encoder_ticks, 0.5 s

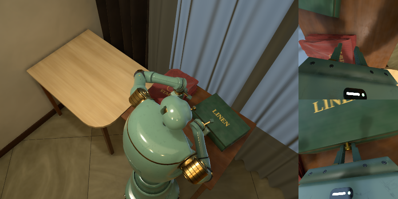R joints 27 8 -59 107 30 -115 97, 432 -10 93, 58 0 -81, -1 -100 0, 21. L joints 45 52 -46 133 115 -136 25, 364 234 201, 10 0 -99, -99 0 -10, 38. Torso joints 369. Base. Camera -325 -385 1615, 31 44 -84, 83 -56 2
2357,2133,1380,3271,2392,737,3149,21,2564,2637,1530,3560,3355,496,2335,38,369,0,0,2048

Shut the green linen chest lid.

2357,2133,1380,3270,2392,737,3149,50,2564,2637,1530,3560,3355,496,2335,38,369,0,0,2048
